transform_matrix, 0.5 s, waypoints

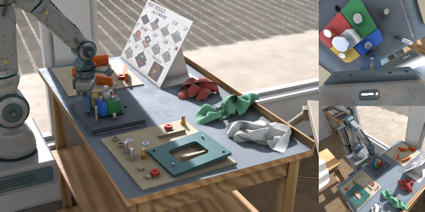R 337 47 895, 1 1 -100, -50 -86 -1, 11. Base. Camera -125 -1539 1674, 38 82 -43, 91 -43 0
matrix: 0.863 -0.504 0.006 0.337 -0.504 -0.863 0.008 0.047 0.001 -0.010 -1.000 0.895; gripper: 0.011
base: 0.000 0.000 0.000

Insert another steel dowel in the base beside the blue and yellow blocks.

matrix: 0.863 -0.505 0.002 0.336 -0.505 -0.863 0.007 0.047 -0.002 -0.007 -1.000 0.884; gripper: 0.000
